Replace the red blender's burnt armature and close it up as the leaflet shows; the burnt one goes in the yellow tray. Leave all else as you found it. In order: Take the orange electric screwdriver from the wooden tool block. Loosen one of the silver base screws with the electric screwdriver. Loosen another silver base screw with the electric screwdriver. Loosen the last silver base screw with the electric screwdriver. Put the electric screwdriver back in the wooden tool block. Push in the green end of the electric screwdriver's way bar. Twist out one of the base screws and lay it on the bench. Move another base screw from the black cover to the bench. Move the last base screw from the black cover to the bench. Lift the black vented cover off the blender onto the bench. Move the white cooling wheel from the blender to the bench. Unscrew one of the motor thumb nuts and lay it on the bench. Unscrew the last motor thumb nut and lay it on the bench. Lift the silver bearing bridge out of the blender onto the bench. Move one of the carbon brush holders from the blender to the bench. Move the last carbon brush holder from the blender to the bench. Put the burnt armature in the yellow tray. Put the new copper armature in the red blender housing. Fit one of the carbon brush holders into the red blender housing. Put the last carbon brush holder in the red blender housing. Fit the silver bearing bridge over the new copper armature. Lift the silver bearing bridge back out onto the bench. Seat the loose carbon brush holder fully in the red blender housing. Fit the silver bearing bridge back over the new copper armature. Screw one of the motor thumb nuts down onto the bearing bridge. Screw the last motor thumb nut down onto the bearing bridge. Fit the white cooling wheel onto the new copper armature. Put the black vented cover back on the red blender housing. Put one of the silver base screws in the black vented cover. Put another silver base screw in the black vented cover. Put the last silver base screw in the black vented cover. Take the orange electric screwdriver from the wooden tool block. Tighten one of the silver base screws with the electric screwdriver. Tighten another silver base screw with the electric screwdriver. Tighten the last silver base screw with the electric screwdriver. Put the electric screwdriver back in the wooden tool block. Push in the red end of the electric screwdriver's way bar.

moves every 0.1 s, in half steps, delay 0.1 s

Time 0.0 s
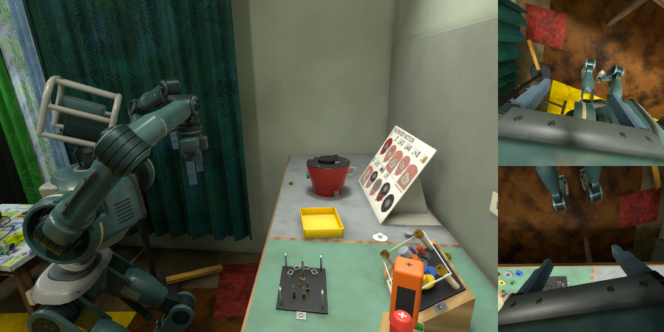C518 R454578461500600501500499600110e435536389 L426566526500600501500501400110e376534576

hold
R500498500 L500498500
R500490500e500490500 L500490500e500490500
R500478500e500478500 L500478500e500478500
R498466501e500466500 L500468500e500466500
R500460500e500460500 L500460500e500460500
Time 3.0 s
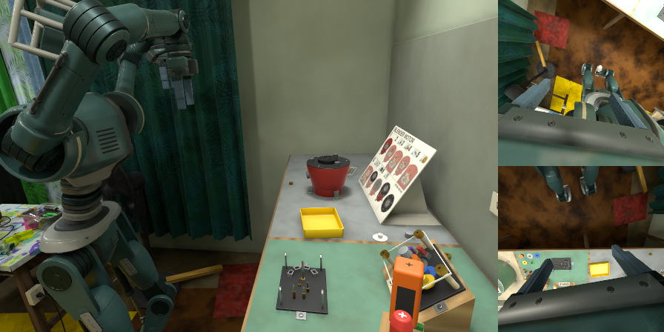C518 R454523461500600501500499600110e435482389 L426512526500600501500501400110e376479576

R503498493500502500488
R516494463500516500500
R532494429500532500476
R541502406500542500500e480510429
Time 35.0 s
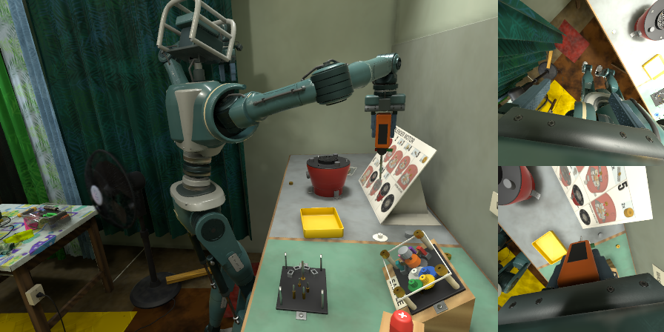C518 R603562476500600499591500459042e549515426 L475512599500600500546501411110e407479620

B499498491
B497495475
R499498498 B496493458
B495491444
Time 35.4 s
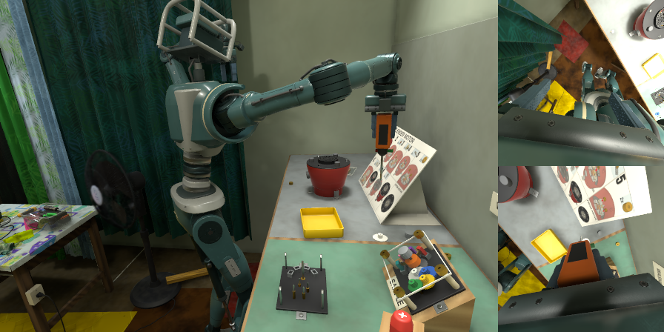C518 R602562471500600499590500457042e546515422 L477512597500600500543500410110e410479620

B494489435
B493488432
B493489435
B494491443
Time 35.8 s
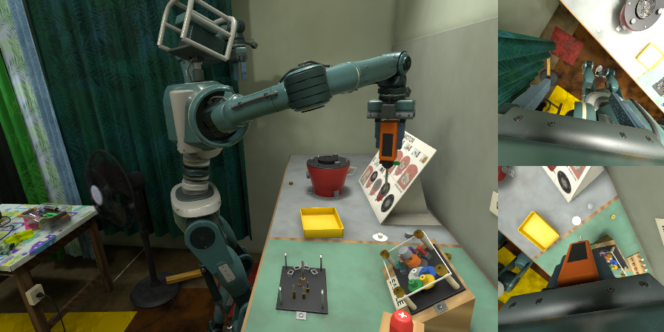C518 R591562439500600499581500441042e527515401 L492512586499600500526501404110e429479621

B496493455
B498495473
hold
hold
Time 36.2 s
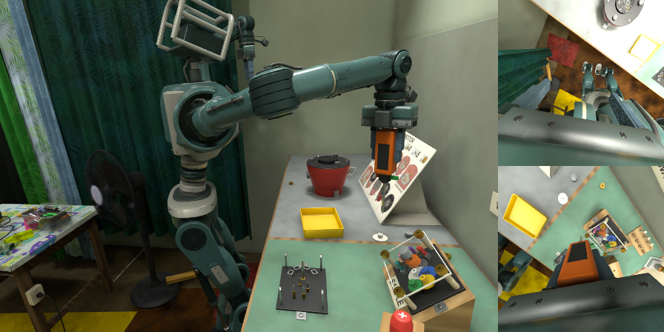C518 R580562417500600500572500431042e511515388 L500512575500600501513501401110e444479618

hold
hold
R499498498
hold
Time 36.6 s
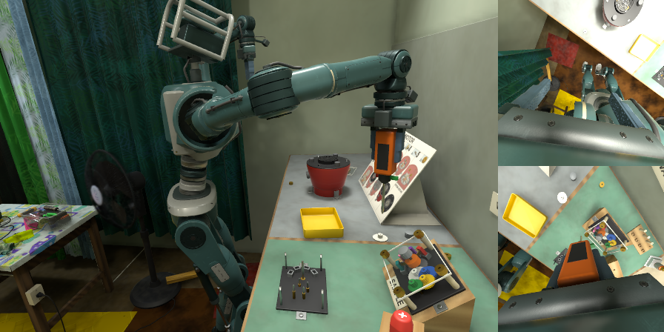C518 R580562417500600499572500431042e511515388 L500512576500600501513501401110e444479619

hold
hold
R491490468500518500500
R480484434500536500500
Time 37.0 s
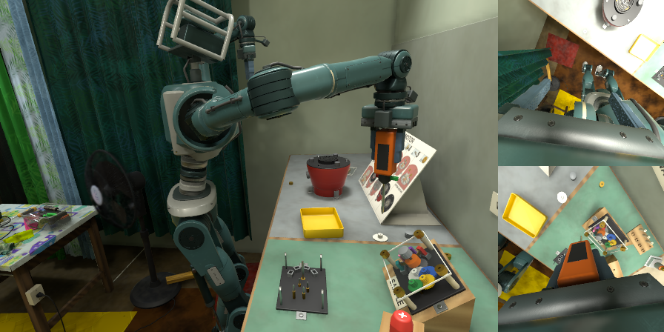C518 R580562417500600499572500430042e511515388 L500512575500600501513501401110e444479618

R474492409500546500500
R473504405500548500500
R471512402500550500500
R472514403500550500500
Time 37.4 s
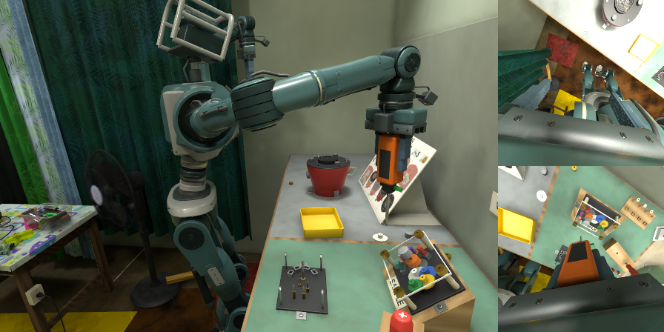C518 R574561398499600500545500411042e503518382 L500512575500600501513501401110e444479618

R472516403500550500500
R472518403500550500500
R472520403498550501500
R473522405498548501500
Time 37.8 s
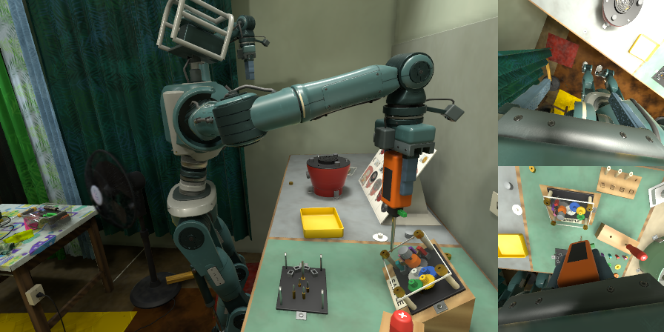C518 R568565377499600501509501400042e495524378 L500512575500600501513501401110e444479618

R474526407499548498500
R474532409499550498500
R474542414500550500500
R478548423500546500500
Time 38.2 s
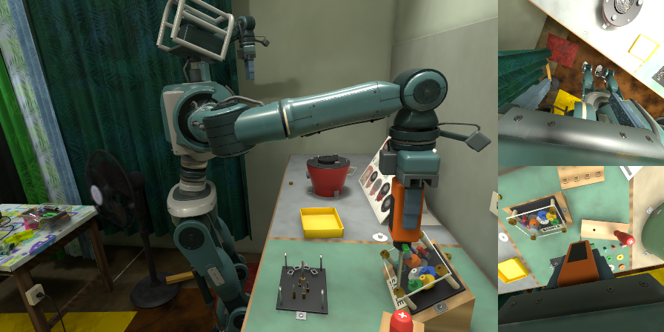C518 R562572358500600501473500404042e491528376 L500512575500600501513501401110e444479619

R485550445498538501500
R492546469498530501500
R497528488500516500500
R498508497499506498500
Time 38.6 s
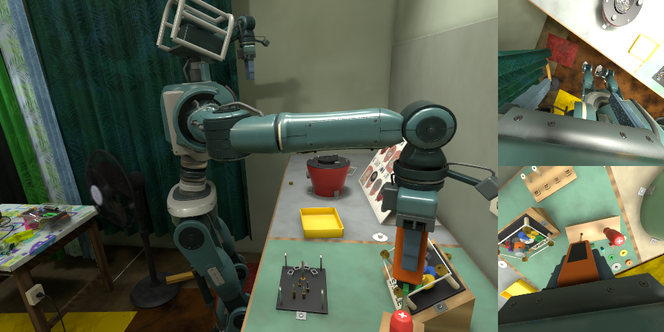C518 R559582347499600500449500414042e490530375 L500512575500600501513501401110e444479618

hold
hold
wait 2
R501498502
R502498503
